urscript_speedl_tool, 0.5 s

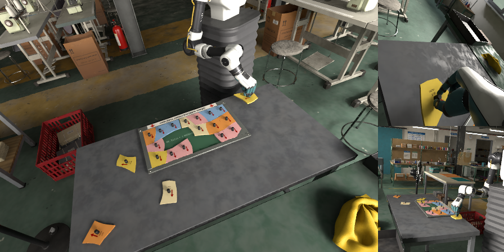R 231 678 842, 0 100 0, 83 0 -56, 1, tips 15 36 125, 16 59 126, 6 44 68, -9 40 60, -21 40 55. Base. Camera 737, -9 72 69, 99 13 0

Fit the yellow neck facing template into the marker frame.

speedl(in_tool([0.000, 0.000, -0.017, 0.00, 0.00, 0.00]), a=5)
rq_move(255)
set_thumb([0.000, 0.000, 0.000])
set_index([0.000, 0.000, 0.000])
set_middle([0.000, 0.001, -0.005])
set_ring([-0.001, 0.005, -0.004])
set_little([0.000, 0.001, -0.003])
set_base([0.000, 0.000, 0.000])
